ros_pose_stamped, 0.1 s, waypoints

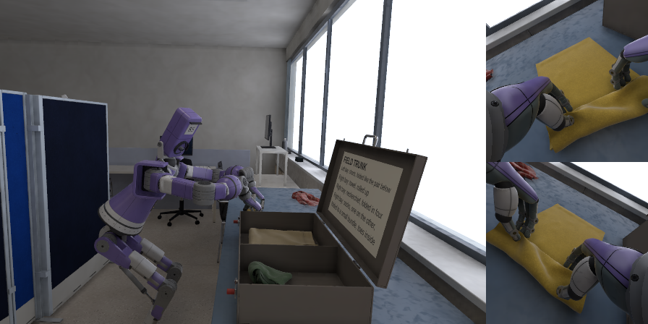R 566 -70 30, -17 18 -97, 98 9 -16, 41, tips 15 19 124, 21 75 125, 4 75 125, -13 76 122. L 593 68 37, -25 -17 -95, -97 8 24, 9, tips 15 -35 124, 21 -59 125, 4 -59 125, -13 -59 122. Base. Camera 475 -1727 543, 2 99 -12, 100 -2 3
right_pose: {position: {x: 0.5663, y: -0.0699, z: 0.0298}, orientation: {x: -0.676, y: -0.727, z: -0.007, w: 0.125}}
right_gripper: {position: 0.0415}
right_thumb: {thumb_x: 0.0153, thumb_y: 0.0187, thumb_z: 0.1239}
right_index: {index_x: 0.0213, index_y: 0.0751, index_z: 0.1249}
right_middle: {middle_x: 0.0041, middle_y: 0.0753, middle_z: 0.1251}
right_ring: {ring_x: -0.0128, ring_y: 0.0759, ring_z: 0.1216}
left_pose: {position: {x: 0.5933, y: 0.0679, z: 0.0368}, orientation: {x: 0.677, y: -0.720, z: -0.023, w: 0.152}}
left_gripper: {position: 0.0087}
left_thumb: {thumb_x: 0.0148, thumb_y: -0.0354, thumb_z: 0.1240}
left_index: {index_x: 0.0211, index_y: -0.0588, index_z: 0.1250}
left_middle: {middle_x: 0.0038, middle_y: -0.0593, middle_z: 0.1251}
left_ring: {ring_x: -0.0127, ring_y: -0.0589, ring_z: 0.1215}
base: {forward: 0.0000, left: 0.0000, turn_left: 0.000}

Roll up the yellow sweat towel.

right_pose: {position: {x: 0.5666, y: -0.0700, z: 0.0308}, orientation: {x: -0.676, y: -0.727, z: -0.011, w: 0.122}}
right_gripper: {position: 0.0441}
right_thumb: {thumb_x: 0.0153, thumb_y: 0.0166, thumb_z: 0.1239}
right_index: {index_x: 0.0213, index_y: 0.0752, index_z: 0.1249}
right_middle: {middle_x: 0.0041, middle_y: 0.0765, middle_z: 0.1251}
right_ring: {ring_x: -0.0127, ring_y: 0.0760, ring_z: 0.1216}
left_pose: {position: {x: 0.5981, y: 0.0677, z: 0.0374}, orientation: {x: 0.677, y: -0.724, z: -0.006, w: 0.132}}
left_gripper: {position: 0.0182}
left_thumb: {thumb_x: 0.0149, thumb_y: -0.0306, thumb_z: 0.1243}
left_index: {index_x: 0.0211, index_y: -0.0631, index_z: 0.1251}
left_middle: {middle_x: 0.0041, middle_y: -0.0632, middle_z: 0.1253}
left_ring: {ring_x: -0.0128, ring_y: -0.0635, ring_z: 0.1217}
base: {forward: -0.0003, left: 0.0004, turn_left: 0.000}
